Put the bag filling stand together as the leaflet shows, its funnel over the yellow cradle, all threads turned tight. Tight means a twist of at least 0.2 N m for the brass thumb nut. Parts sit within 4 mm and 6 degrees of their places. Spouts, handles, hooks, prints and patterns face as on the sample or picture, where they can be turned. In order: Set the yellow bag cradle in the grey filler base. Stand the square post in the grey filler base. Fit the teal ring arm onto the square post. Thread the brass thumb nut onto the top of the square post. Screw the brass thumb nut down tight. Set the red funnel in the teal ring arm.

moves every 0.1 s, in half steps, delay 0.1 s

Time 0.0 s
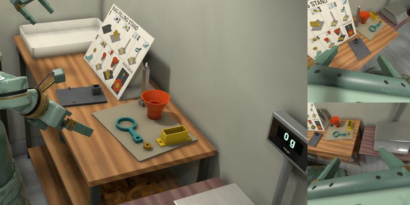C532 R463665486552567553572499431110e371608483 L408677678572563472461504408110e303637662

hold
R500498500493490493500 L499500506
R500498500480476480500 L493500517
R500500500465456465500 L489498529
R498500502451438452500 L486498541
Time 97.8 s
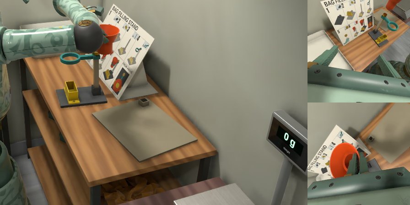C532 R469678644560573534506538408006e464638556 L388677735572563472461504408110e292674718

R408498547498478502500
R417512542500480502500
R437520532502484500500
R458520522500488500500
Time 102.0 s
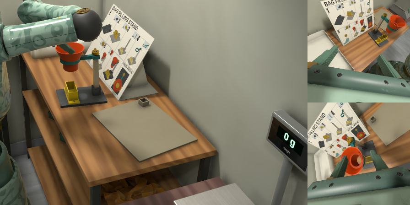C532 R439683639552573544524538410064e461631564 L388677735572563472461504408110e292674718

R478448484
R485462489
R493480495
Re500502500
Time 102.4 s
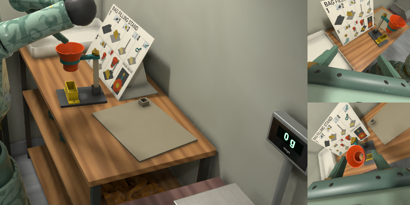C532 R435671635552573544524538410070e458619561 L388677735572563472461504408110e292674718

hold
hold
hold
hold
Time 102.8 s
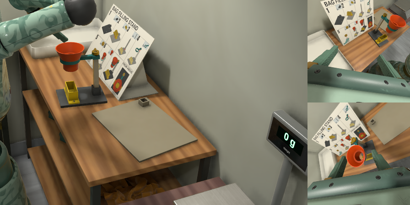C532 R435671635552573544524538410070e458619561 L388677735572563472461504408110e292674718

hold
hold
hold
hold
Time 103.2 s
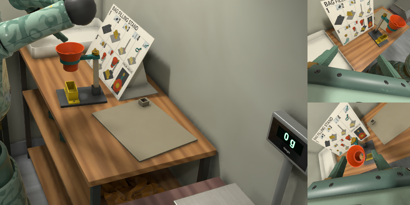C532 R435671635552573544524538410070e458619561 L388677735572563472461504408110e292674718

hold
hold
hold
hold
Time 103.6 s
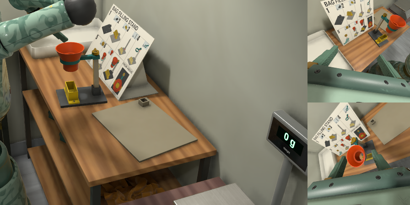C532 R434671635552573544524538410070e458619561 L388677735572563472461504408110e292674718

done
